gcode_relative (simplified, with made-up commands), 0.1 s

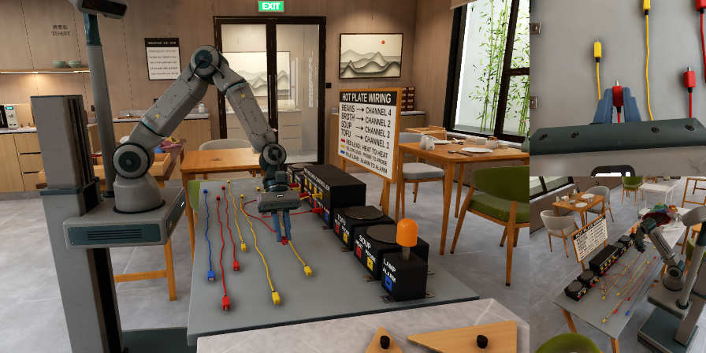R 514 -252 62, 8 -49 -87, -98 -17 1, 14. Base. Camera 434 -1094 441, 4 97 -24, 100 -5 -3

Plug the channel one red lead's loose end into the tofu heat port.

G91 G1 X5.5 Y4.8 Z5.3 A0.0 B0.0 C4.2 S0.0
